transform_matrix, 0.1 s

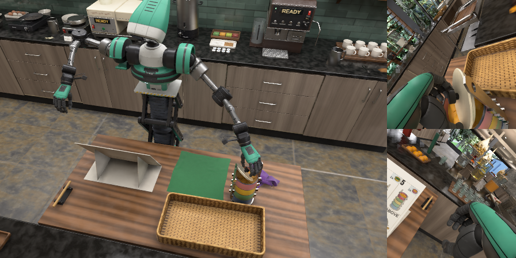R 400 -403 1137, 18 0 -98, 98 -1 18, 29, tips 15 25 124, 21 69 125, 4 69 125, -12 69 121, -28 71 110. L 543 636 1026, 6 7 -100, -77 -63 -10, 57, tips 11 -5 123, 20 -79 125, 4 -76 125, -13 -77 121, -25 -80 109. Base. Camera 1458 530 2103, -73 -14 -67, -20 98 1
right matrix: 0.012 0.984 0.178 0.400 1.000 -0.012 0.001 -0.403 0.003 0.178 -0.984 1.137; gripper: 0.029; thumb: 0.015 0.025 0.124; index: 0.021 0.069 0.125; middle: 0.004 0.069 0.125; ring: -0.012 0.069 0.121; little: -0.028 0.071 0.110
left matrix: 0.631 -0.774 0.062 0.543 -0.776 -0.626 0.075 0.636 -0.019 -0.095 -0.995 1.026; gripper: 0.057; thumb: 0.011 -0.005 0.123; index: 0.020 -0.079 0.125; middle: 0.004 -0.076 0.125; ring: -0.013 -0.077 0.121; little: -0.025 -0.080 0.109
base: 0.000 0.000 0.000

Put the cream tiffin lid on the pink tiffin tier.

right matrix: 0.012 0.984 0.178 0.401 1.000 -0.012 0.000 -0.402 0.002 0.178 -0.984 1.137; thumb: 0.015 0.024 0.124; ring: -0.012 0.070 0.121
left matrix: 0.633 -0.771 0.064 0.543 -0.774 -0.630 0.065 0.637 -0.010 -0.091 -0.996 1.024; gripper: 0.045; thumb: 0.015 -0.017 0.124; index: 0.021 -0.074 0.125; middle: 0.004 -0.075 0.125; little: -0.028 -0.080 0.109
